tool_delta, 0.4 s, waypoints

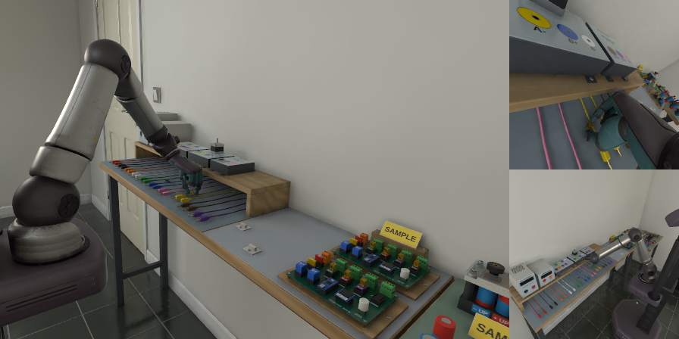R -204 358 1056, 6 100 -2, 98 -6 -16, 6, tips 15 31 124, 15 62 125, 7 43 75, -10 40 66, -21 39 60. Base. Camera 375, 1 24 97, 100 -6 0

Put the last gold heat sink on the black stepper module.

R500500500500500500494t500506500i501492500m500500500r500501499l500500500 B500500500
